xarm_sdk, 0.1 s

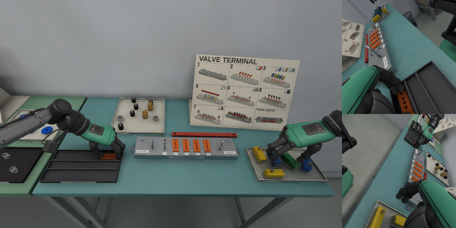R 393 -214 112, 0 -1 -100, 8 100 -1, 68, tips 15 5 124, 24 89 126, 6 89 125, -10 40 66, -21 39 60. L 453 357 21, 1 -1 -100, -3 100 -1, 40, tips 15 -19 124, 23 -73 126, 6 -75 125, -10 -40 63, -21 -39 56. Base. Camera 121 160 535, 73 -3 -68, -1 -100 4
right.set_servo_cartesian([392.9, -214.3, 111.6, -179.6, 0.0, 175.3])
right.set_gripper_position(605)
right.move_thumb(15.2, 5.2, 124.3)
right.move_index(23.5, 88.7, 125.5)
right.move_middle(5.9, 88.6, 125.3)
right.move_ring(-9.9, 40.5, 66.0)
right.move_little(-21.3, 39.1, 59.6)
left.set_servo_cartesian([453.1, 356.7, 20.9, -179.2, 0.6, -178.0])
left.set_gripper_position(350)
left.move_thumb(15.1, -19.3, 124.3)
left.move_index(23.1, -72.6, 125.6)
left.move_middle(6.1, -75.1, 125.4)
left.move_ring(-9.8, -40.0, 62.5)
left.move_little(-20.7, -39.1, 56.2)
base.move(0.0, 0.0, 0.0)

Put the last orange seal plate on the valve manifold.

right.set_servo_cartesian([393.1, -214.0, 111.6, -179.5, 0.0, 175.3])
right.set_gripper_position(606)
right.move_thumb(15.3, 5.7, 124.3)
right.move_index(23.5, 88.7, 125.1)
right.move_middle(6.0, 88.3, 125.3)
right.move_ring(-10.0, 40.9, 66.1)
right.move_little(-20.6, 39.1, 59.7)
left.set_servo_cartesian([452.9, 356.9, 19.3, -179.2, 0.5, -178.0])
left.set_gripper_position(219)
left.move_thumb(15.9, -27.7, 123.0)
left.move_index(22.8, -69.4, 125.2)
left.move_middle(6.1, -70.5, 124.3)
left.move_ring(-9.8, -39.9, 59.1)
left.move_little(-20.7, -39.1, 54.3)
